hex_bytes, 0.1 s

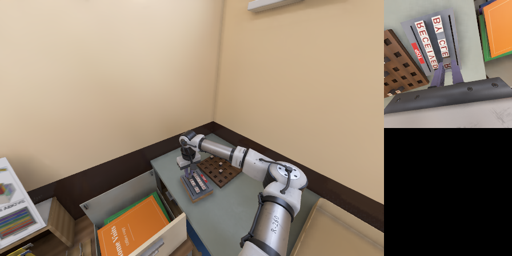R -15 548 475, 0 100 -1, -88 0 -47, 17. Base. Camera 1429, 0 49 87, 100 0 0

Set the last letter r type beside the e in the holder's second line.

7F87F981E80E7E7800FFF800800800
